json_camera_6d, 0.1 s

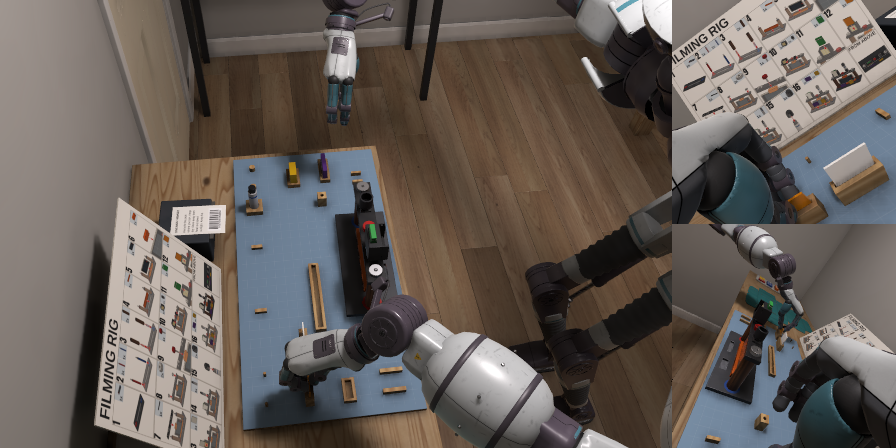R 11 -251 1429, -5 76 65, -16 64 -75, 35, tips 21 30 153, 34 86 154, 9 86 155. L -50 279 1171, -11 62 78, 99 -3 16, 0, tips 21 -49 152, 33 -67 154, 9 -67 154. Base. Camera 1167, 1 -61 -79
{"right": {"position": [0.011, -0.251, 1.429], "rotation": [0.986, 0.142, -0.086, -0.158, 0.638, -0.753], "gripper": 0.035, "thumb": [0.021, 0.030, 0.153], "index": [0.034, 0.086, 0.154], "middle": [0.009, 0.086, 0.155]}, "left": {"position": [-0.050, 0.279, 1.171], "rotation": [-0.119, -0.788, 0.604, 0.987, -0.025, 0.161], "gripper": 0.000, "thumb": [0.021, -0.049, 0.152], "index": [0.033, -0.067, 0.154], "middle": [0.009, -0.067, 0.154]}, "base": [0.000, 0.000, 0.000]}

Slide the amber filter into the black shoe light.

{"right": {"position": [0.011, -0.251, 1.429], "rotation": [0.986, 0.142, -0.086, -0.158, 0.638, -0.753], "gripper": 0.035, "thumb": [0.021, 0.030, 0.153], "index": [0.034, 0.085, 0.154], "middle": [0.009, 0.086, 0.155]}, "left": {"position": [-0.050, 0.278, 1.168], "rotation": [-0.118, -0.788, 0.604, 0.987, -0.024, 0.161], "gripper": 0.000, "thumb": [0.023, -0.062, 0.148], "index": [0.032, -0.061, 0.152], "middle": [0.008, -0.059, 0.151]}, "base": [0.000, 0.000, 0.000]}
